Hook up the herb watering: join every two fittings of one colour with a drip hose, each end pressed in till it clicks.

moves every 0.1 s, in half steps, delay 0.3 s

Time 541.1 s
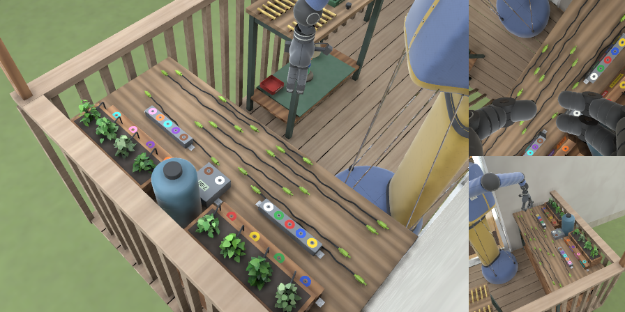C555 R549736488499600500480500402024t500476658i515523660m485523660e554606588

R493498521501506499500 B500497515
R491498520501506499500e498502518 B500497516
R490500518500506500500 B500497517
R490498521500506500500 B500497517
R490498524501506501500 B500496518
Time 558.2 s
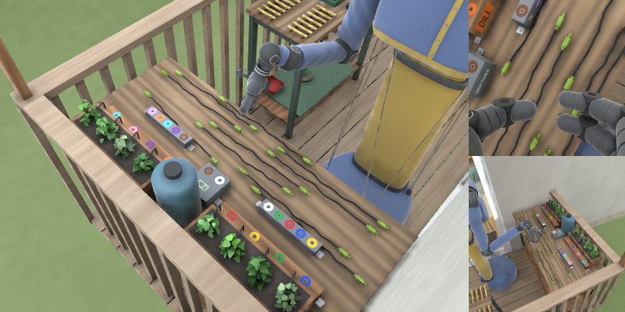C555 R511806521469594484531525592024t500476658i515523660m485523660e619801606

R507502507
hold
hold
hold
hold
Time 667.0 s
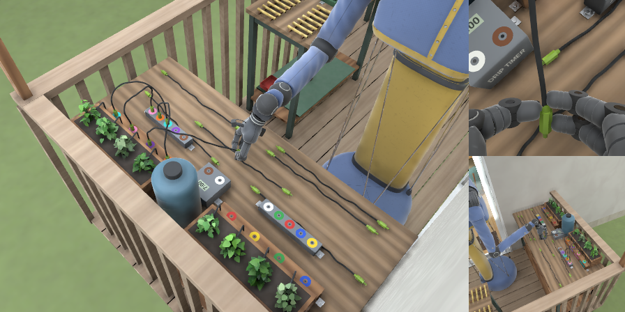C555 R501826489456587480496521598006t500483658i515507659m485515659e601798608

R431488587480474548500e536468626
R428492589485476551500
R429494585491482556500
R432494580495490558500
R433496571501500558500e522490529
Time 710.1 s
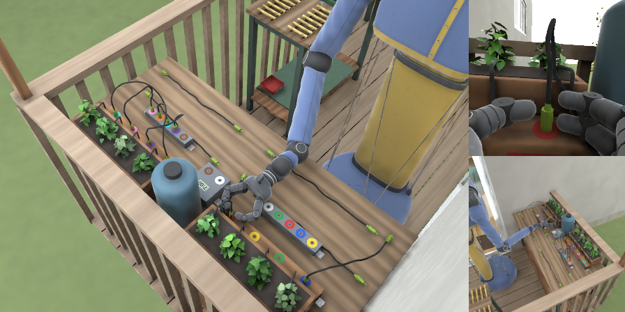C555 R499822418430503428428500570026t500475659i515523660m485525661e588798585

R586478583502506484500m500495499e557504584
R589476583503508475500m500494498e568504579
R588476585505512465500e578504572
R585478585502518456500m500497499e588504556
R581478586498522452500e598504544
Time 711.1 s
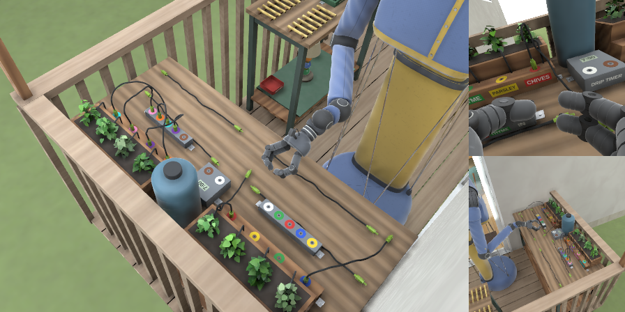C555 R535816462429543444455533583025t500476659i515523660m485523660e624799617

R446498602496534453500e498498510
R443498602498536455500e501500499
R443496600498538455500e523506475
R443494600498540458500e546514438
R443498600499540459500e551520403
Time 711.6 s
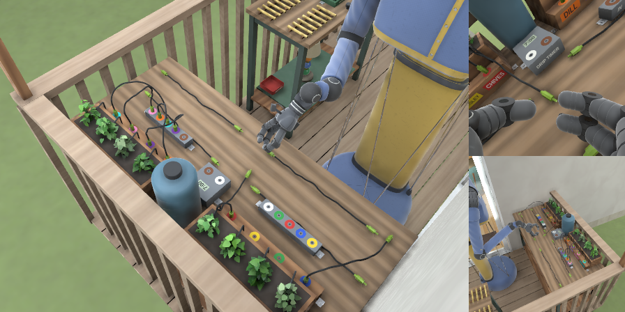C555 R524817490440570461499548588025t500476659i515523660m485523660e629799620

R445502598501540458500e513518404
R446504597503540458500e451512438
R446512591509536455500e398504479
R449522580513530454500e380500497
R462544559515522461500
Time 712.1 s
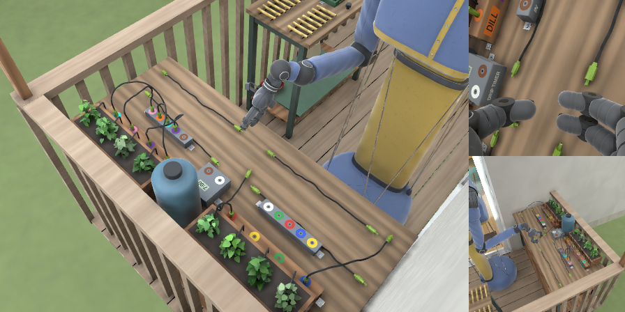C555 R511818514459588476543542580025t500476659i515523660m485523660e638802602

R480560534512514469500
R494552514509508480500
R499532504
R501512501
hold
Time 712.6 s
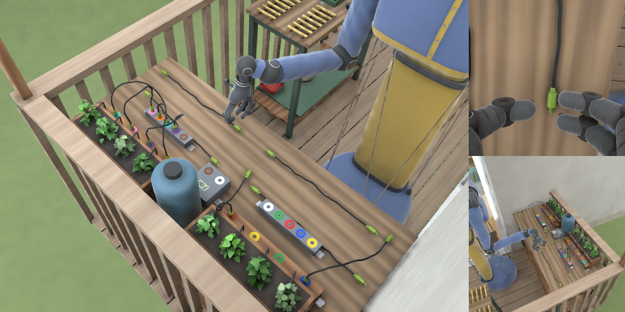C555 R502831530490599491569514571025t500476659i515522660m485523660e617803596

hold
hold
hold
hold
R503508497503500494500
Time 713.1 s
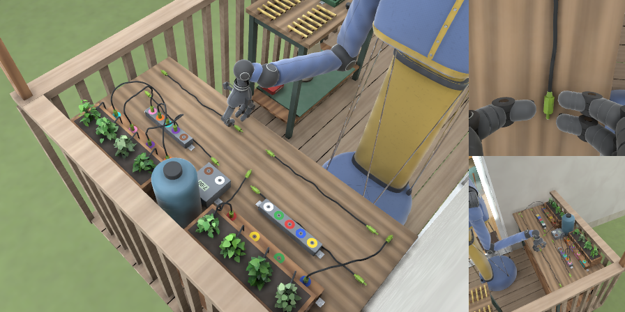C555 R502833531490599492569513571025t500476659i515522660m485523660e617803596

R503520497506500489500
R500528497507500485500
R503530497509500483500
R504524496506500489500
R504518499
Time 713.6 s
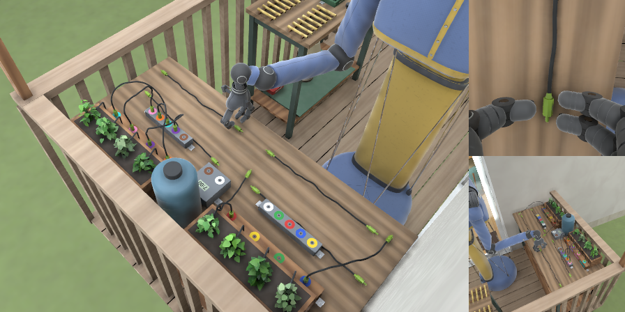C555 R502838530497600496570505571025t500476659i515522660m485523660e612802595

R504514501
R503514500
R501510499
R501506499
R503504500
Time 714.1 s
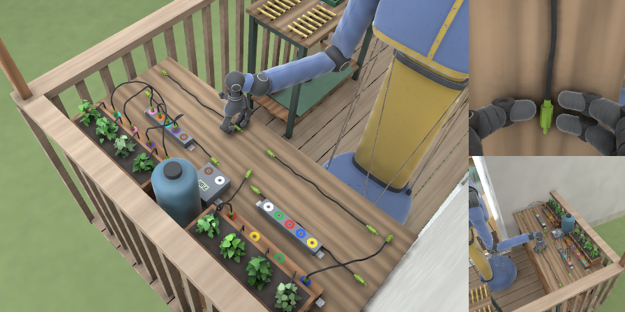C555 R503844530502600498570500571025t500476659i515522660m485523660e611802593

hold
Rt500500501
Ri500500502m500500501
Rt500502499i500498500m500498499
Rt500510495i500492497m500491496
Rt500518490i500485493m500485493
Rt500520489i500483492m500483492
Rt500516492i500486494m500485493
Rm500485494
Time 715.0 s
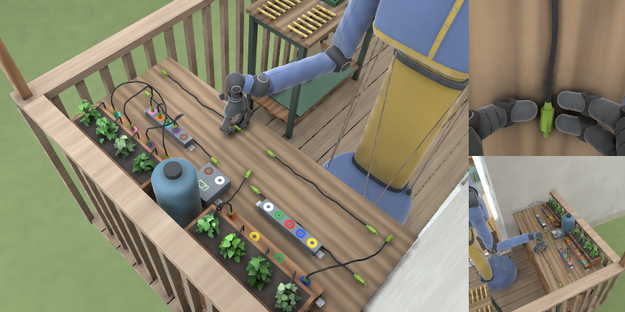C555 R503845530502600498570500571013t500482655i515518657m485518657e611802593

R504494499t500516492i500487495m500484494
R504486499t500517491i500486494m500483493
R503474497i500485493m500482492
R499454490500496503500t500518489i500484492m500481491
R496436479498490507500
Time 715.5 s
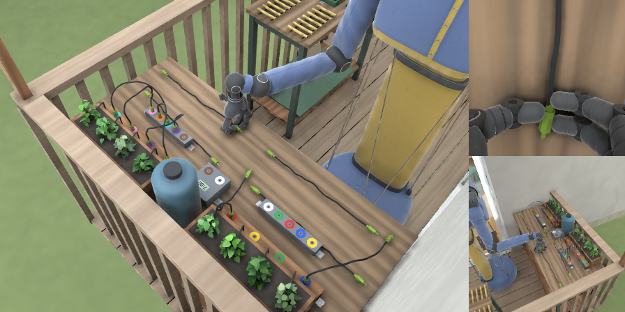C555 R503845530502600498570500571005t500487655i515513657m485516658e611802593

R496416467496478513500t500519489i500484491m500480490
R501406458493464518500e505502482
R511418453493456524500
R522440451491452528500
R530458448492452532500
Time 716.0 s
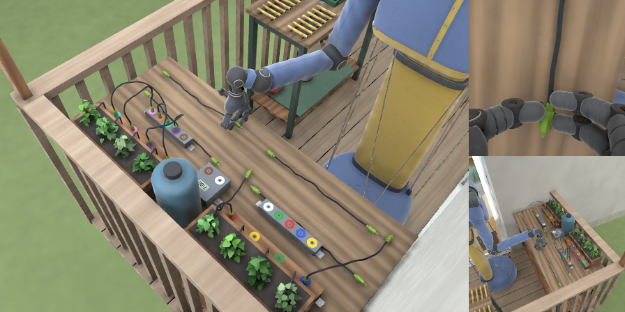C555 R502832525497600497564504577005t500487656i515512659m485516659e607801595

R538470447492456535500
R542476445494458537500
R543482444494458540500t500520487i500483490m500479489
R546484444494460540500
R549484444495460541500
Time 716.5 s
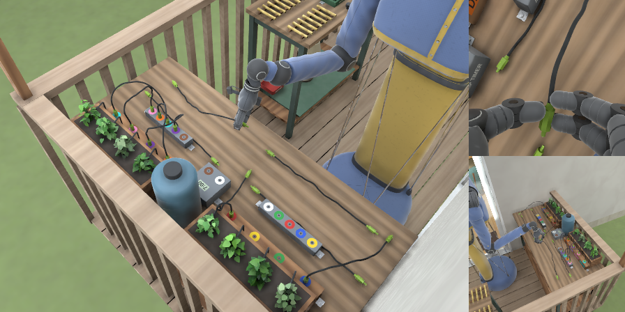C555 R506817512474595484523522595005t500487656i515513659m485516660e618803595

R549486447497460542500e531486575
R552490450498460544500e543486559
R559492451498464544500e549486550
R571494450497466545500e542482563
R578498452494470548500e544476571
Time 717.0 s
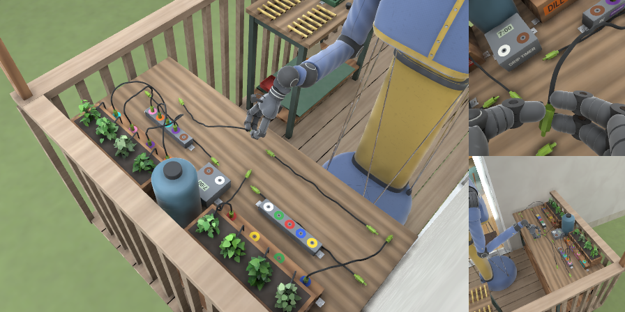C555 R518813496449579465473523593005t500487656i515513659m485516660e627799618

R586502453488474548500e548474570
R591504453480480548500e551472564
R595504452472482546500e547476554
R600506451470484546500e539482540
R598508449470486543500e527488522
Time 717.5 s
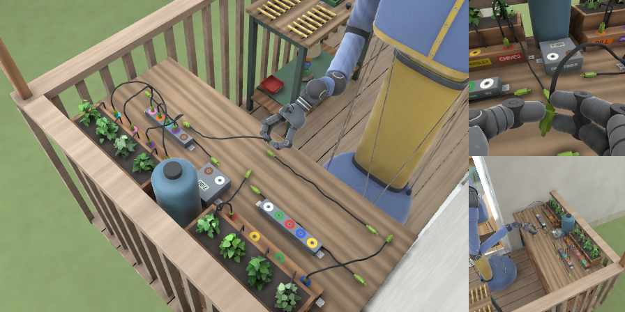C555 R537812482433551446442510581005t500487656i515513659m485516660e641794631

R603506445473486538500e520496503
R605506442477486531500e519502488
R607506441486488520500e523506478
R607502441494488508500e527504474
R606500439499488501500e523506472
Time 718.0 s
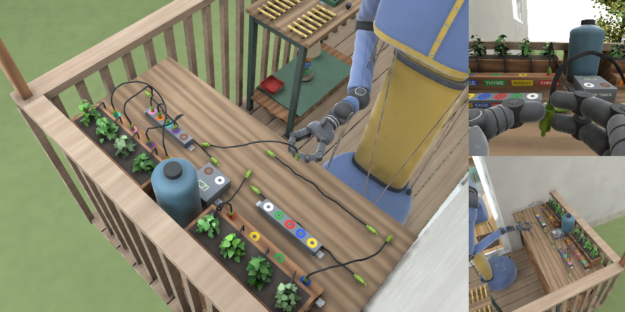C555 R563812467430509430430504571005t500487656i515513659m485516660e650792634

R606498439500490500500e491512470
R601498435500490500500e462518464
R590498432500490500500e467518457
R523494444500490500500e457518464
R445490458501490499500e428516481
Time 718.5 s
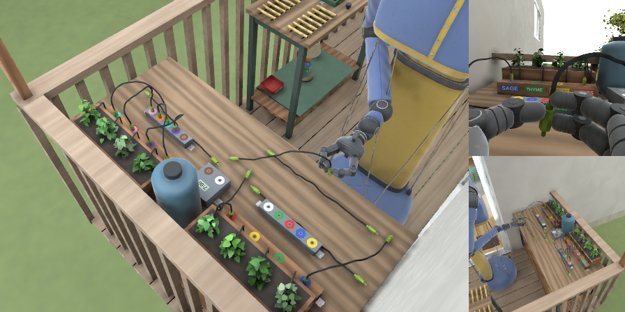C555 R589813453435501424424503565005t500487656i515513659m485516660e654794627

R393486476501492499500e407512493
R377486486500494500500e401506499
R377486491501494501500e404504499
R381488490e408502497
R383488486500498500500e412500490
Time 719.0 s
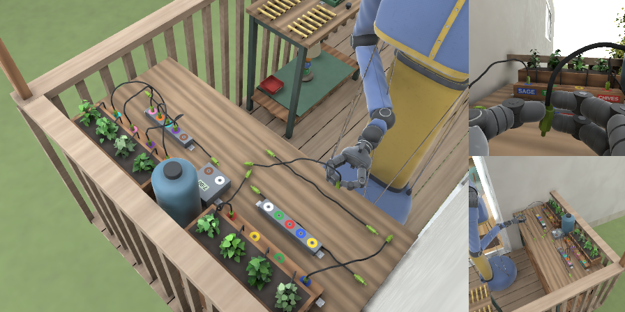C555 R588811440441502419419503559005t500487656i515513659m485516660e640798619

R384488479
R390494462
R402502442e436506440
R413508425501502501500e446508419
R423512415503504500500e458506405
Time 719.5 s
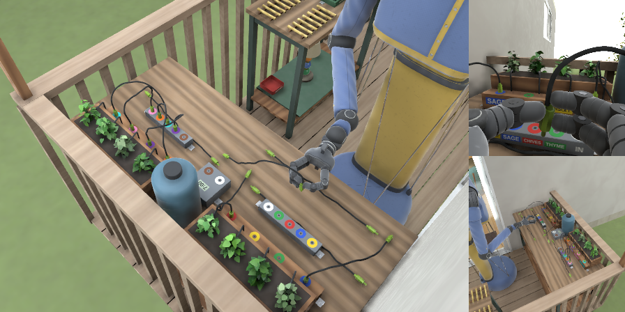C555 R552809435444501417417503556005t500487656i515513659m485516660e613799613

R428514408501504499500e466504393
R432514407501506499500e470502392
R436514414501506501500e473498395
R446510424501506501500e479494406
R461506446501504499500e485494430
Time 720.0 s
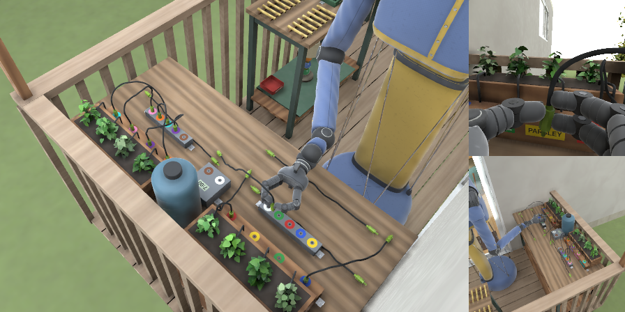C555 R531812415442501419419503558005t500487656i515513659m485516660e603801593

R478502469501504499500e491496456
R492500486
hold
hold
hold
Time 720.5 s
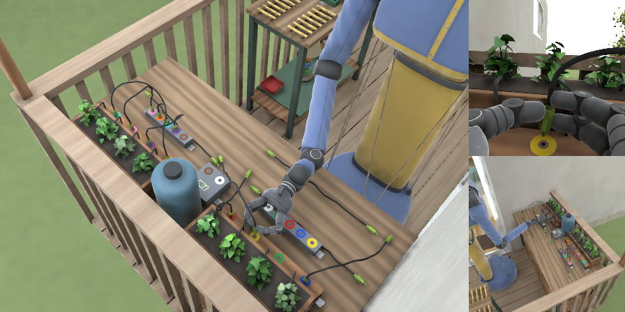C555 R517816397438501421421502562005t500487656i515513659m485516660e597800571

hold
hold
R506500500508500506500
R510506502515500513500
R511508503517498514500
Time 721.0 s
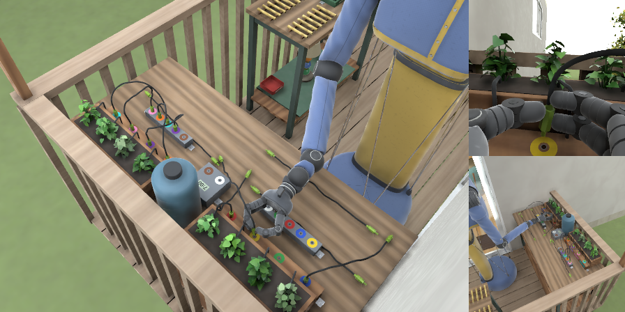C555 R517816397438501421421502562005t500487656i515513659m485516660e597800571

R511508500517498514500
R506506497511500509500
R501504496
R500502494
R499502496
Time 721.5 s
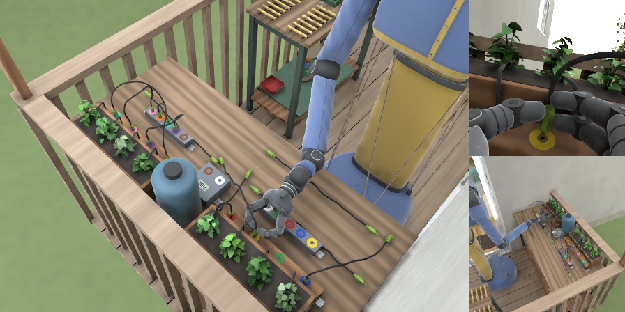C555 R518818398439505421421487561005t500487656i515513659m485516660e595799573

R499504499
R501506501
hold
hold
hold
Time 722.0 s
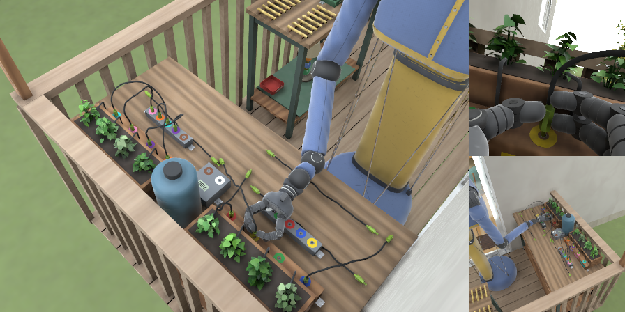C555 R518820397438505422422486561005t500487656i515513659m485516660e595799571

hold
R503502500
R503508500
R503514500
R503516500
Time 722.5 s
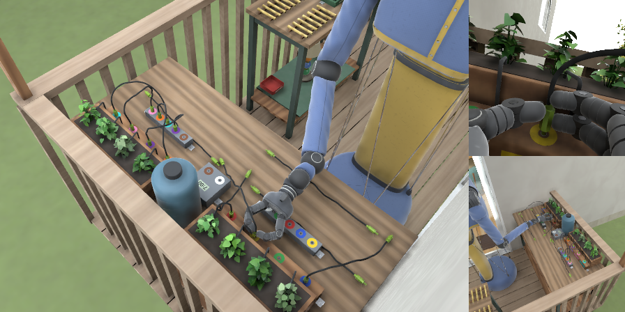C555 R518821397438505422422486561005t500487656i515513659m485516660e595799571

R503520503
R503526503
R501528501
R503524500
R503522500503500500500
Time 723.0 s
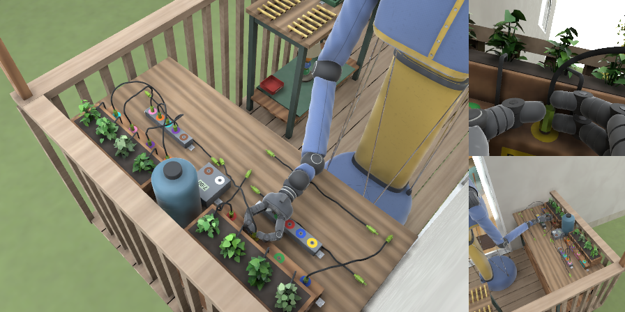C555 R518822397438505422422486561005t500487656i515513659m485516660e596799570

R503512500e494500503
R503502500e493500504
R503496500
R503494500
R503492500
